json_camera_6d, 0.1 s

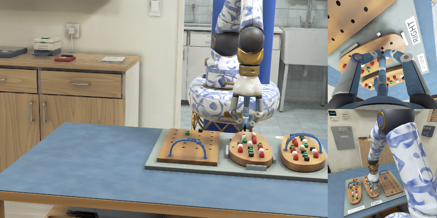R 243 45 1505, -3 97 23, 94 -5 34, 9, tips 0 -12 147, 11 7 146, -10 6 146. Base. Camera 1269, 3 -97 -24
{"arm": {"position": [0.243, 0.045, 1.505], "rotation": [-0.344, -0.228, 0.911, 0.938, -0.053, 0.341], "gripper": 0.009, "thumb": [0.000, -0.012, 0.147], "index": [0.011, 0.007, 0.146], "middle": [-0.010, 0.006, 0.146]}, "base": [0.000, 0.000, 0.000]}

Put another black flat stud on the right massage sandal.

{"arm": {"position": [0.242, 0.048, 1.506], "rotation": [-0.343, -0.225, 0.912, 0.939, -0.055, 0.340], "gripper": 0.000, "thumb": [0.000, -0.006, 0.143], "index": [0.003, 0.001, 0.142], "middle": [-0.003, 0.001, 0.142]}, "base": [0.000, 0.000, 0.000]}
